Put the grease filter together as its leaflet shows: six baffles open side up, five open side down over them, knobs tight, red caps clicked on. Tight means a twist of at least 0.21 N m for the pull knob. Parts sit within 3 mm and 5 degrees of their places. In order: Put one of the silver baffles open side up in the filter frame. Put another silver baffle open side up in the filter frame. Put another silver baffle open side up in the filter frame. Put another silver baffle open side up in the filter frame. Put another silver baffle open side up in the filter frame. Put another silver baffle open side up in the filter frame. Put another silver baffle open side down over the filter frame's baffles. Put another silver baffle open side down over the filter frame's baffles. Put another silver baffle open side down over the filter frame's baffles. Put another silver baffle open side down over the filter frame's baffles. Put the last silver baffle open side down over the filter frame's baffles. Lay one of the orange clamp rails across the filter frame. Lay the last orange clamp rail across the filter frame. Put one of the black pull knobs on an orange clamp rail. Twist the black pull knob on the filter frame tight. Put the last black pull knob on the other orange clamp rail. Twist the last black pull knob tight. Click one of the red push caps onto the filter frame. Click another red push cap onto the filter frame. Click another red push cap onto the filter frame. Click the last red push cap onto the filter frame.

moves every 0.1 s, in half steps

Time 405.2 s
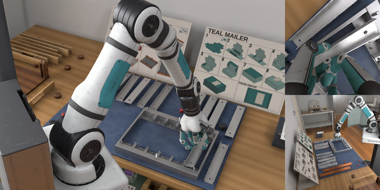C536 R561744503525596488413528541035t500478648i480507592m515523648r485523648l514504620e500603468

R500518497
R500518497
R500516497
R499510499
hold
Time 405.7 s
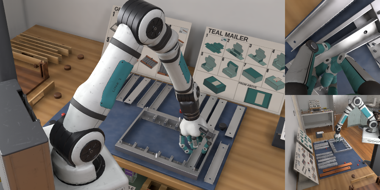C536 R561749503525596488413528541035t500478648i480507592m515523648r485523648l514504620e503605470

hold
hold
Rt500492498m502503500r498503500
R500498497m503505500r497505500
Rt500492498m504506500r496506500
Rt500490499m503504500r497504500
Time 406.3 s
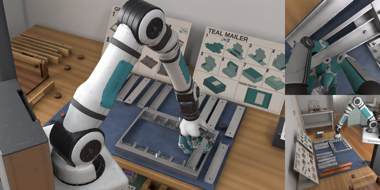C536 R561749503525596488413528541045t500471646i480507592m517526648r483526648l514504620e503605470

Rt500496501m501499500r500499500
Rm499497499
Rt500500503
Rt500502503
Rt500503503m499499500
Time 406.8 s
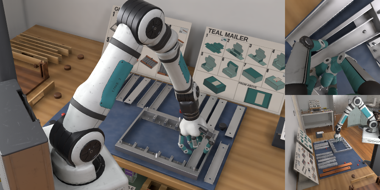C536 R561749503525596488413528541045t500471647i480507592m517525647r482525648l514504620e503605470

hold
hold
Rt500498499r500499500
R500496497t500493498
R500486497t500491498
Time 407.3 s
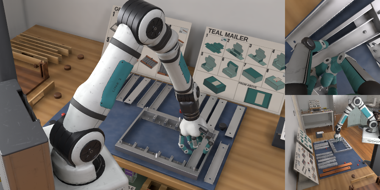C536 R561748503525596488413528541043t500471647i480507592m517524647r483525648l514504620e503605470

R499474499t500491498
R497460500t500495498
R493450510t500503500m501500500r500500499
R479460540503500503500t500506501
R464476570504500507500t500506501
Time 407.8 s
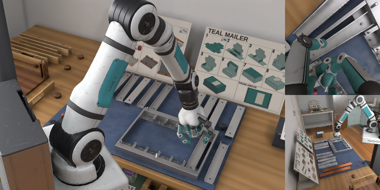C536 R558739509524597490413526541045t500468647i480507592m517524647r483524647l514504620e497601467

R456490591503500508500t500504500
R454496593503500508500
R451498594503500508500
R452498592505500510500t500501500
R454498593506500508500
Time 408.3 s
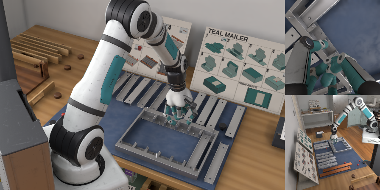C536 R545738535517598492411518542043t500471646i480507592m518524647r483524647l514504620e494605477

R454498593504500507500
R454498593504500507500
R454498593506500508500
R455498592505500510500
R454498593505498510500
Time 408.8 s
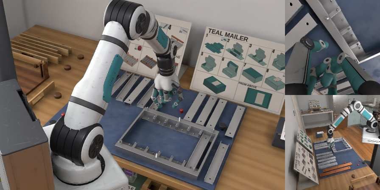C536 R531738563509600496410510542043t500471646i480507592m518524647r483524647l514504620e491615492

R454498593506498508500
R452496592504500507500
R452496592504500507500
R453500591506500508500
R459506582506500508500
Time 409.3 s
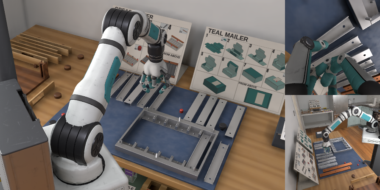C536 R520739586503600499409503542043t500471646i480507592m518524647r483524647l514504620e488625501

R465516569504500507500
R477528545
R491534519
R496520504
R499506499
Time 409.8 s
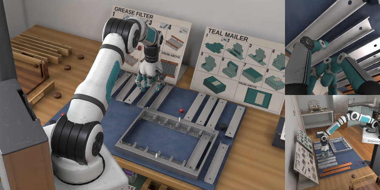C536 R516745595500600500409501542043t500471646i480507592m518524647r483524647l514504620e488636508

hold
hold
R500508497
R498520496501500501500
R498526496
R500522497
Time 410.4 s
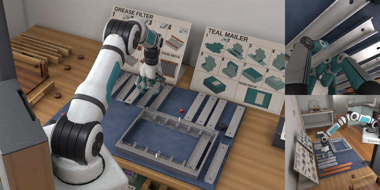C536 R516750595500600500409500542043t500471646i480507592m518524647r483524647l514504620e488638509

R500512497
R499502499
hold
hold
R500498497t500508500m497496499r503495499
hold
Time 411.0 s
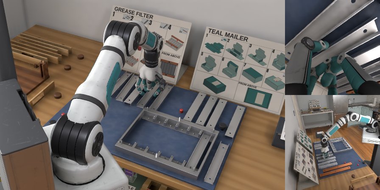C536 R516751595500600500409500542037t500475647i480507592m516523647r484522647l514504620e488639509

hold
Rt500509499m497496499r503495499
Rt500513497m496493499r504493499
Rt500515495
Rt500518492m496491498r504491497
Rt500517491m495488496r505488495
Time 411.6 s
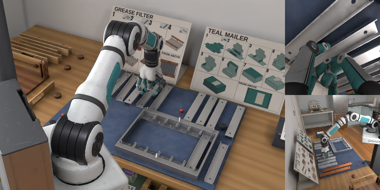C536 R516751595500600501409500542036t500479649i480507592m515523649r485523649l514504620e488638509

Rt500515492m496487495
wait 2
R498486496
R498470496
R498444496
R497430486
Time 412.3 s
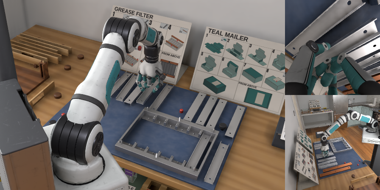C536 R516743594500600501409500542035t500478649i480507592m515523649r485523648l514504620e488635508

R494438453502500504500
R489462418505500510500
R487482397506500511500
R487492391505500513500
R485498390505500513500
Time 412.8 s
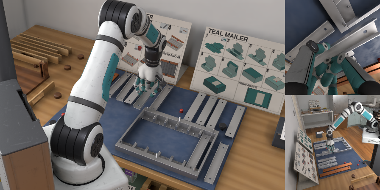C536 R512736572491599505410490542035t500478649i480507592m515522649r485523648l514504620e487615493

R485498390505500513500
R484498392503500511500
R484498392503500511500
R485498390505500513500
R487500391505500513500
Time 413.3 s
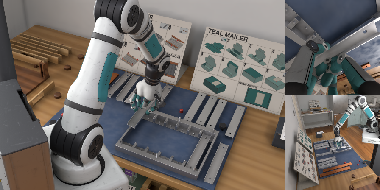C536 R508736543481598510412478541035t500478649i480507592m515522649r485523648l514504620e487602477

R487506406505500510500
R488512423503500508500
R493522449502500507500
R498530473
R498522490
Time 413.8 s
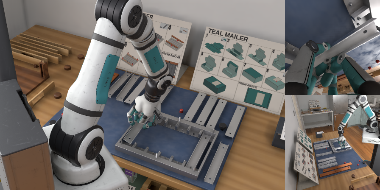C536 R506742529475596512413472541035t500478649i480507592m516522649r485523648l514504620e488599471

hold
hold
hold
R500506497499500499500
R500514500497500500500
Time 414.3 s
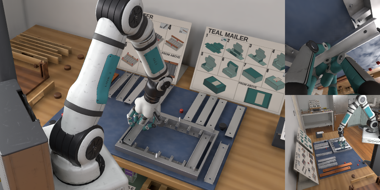C536 R506743529475596511413473541035t500478649i480507592m516522649r485523648l514504620e489600472

R500518500
R500518497
R500518497
R500518497
R499510499
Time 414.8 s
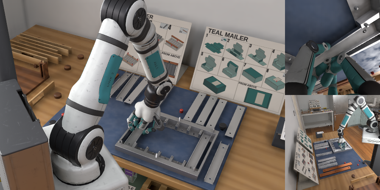C536 R506749529475596511413473541035t500478649i480507592m516522649r485523648l514504620e491603475

hold
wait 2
Rt500492498m502503500r498503500
Rm503505500r497505500
R500498497t500492498m504506500r496506500
Rt500490499m503504500r498503500
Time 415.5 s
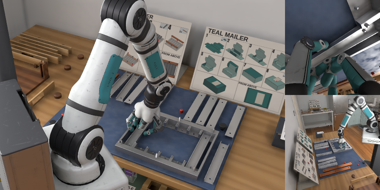C536 R506749529475596511413473541044t500470647i480507592m517525648r483525648l514504620e491603476

Rt500496501m501501500
Rt500499501m500499500r500499500
Rt500503501m498498501r501498501
Rt500504501m498498501r502497501
Rm499499500r501498500
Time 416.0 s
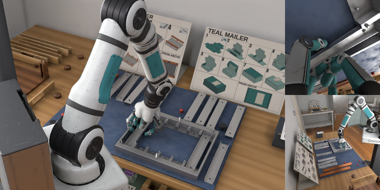C536 R506749529475596511413473541045t500468647i480507592m517525649r483525649l514504620e491603476

Rt500502500m500500499r500500499
Rt500502499
Rt500501499
Rm501500499r499501499
R499488499m501500499
R499476499
R500460500
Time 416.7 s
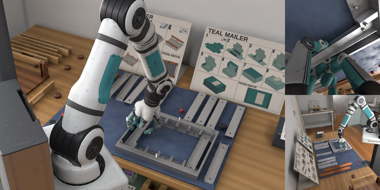C536 R506747529475596511413473541044t500471647i480507592m518524647r483525647l514504620e490602474

R503452506
R514460535498500496500
R526474568495500490500
R533488588494500489500
R536494594495500487500t500501500
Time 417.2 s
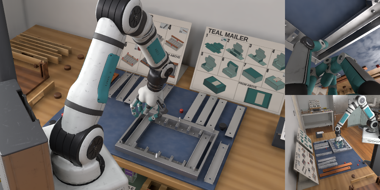C536 R511738542480598508412479542044t500471647i480507592m518524647r482525647l514504620e489602477

R536496594497498489500
R536496594497498489500
R536498594495500487500
R534498595497500486500
R534498595497500486500
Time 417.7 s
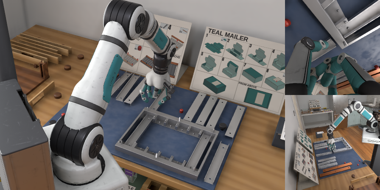C536 R522738570492600503409492542043t500472647i480507592m518524647r482525647l514504620e492618494

R534498592497500489500
R531506581497500489500
R526516566498500490500
R516528542
R508532518501500496500
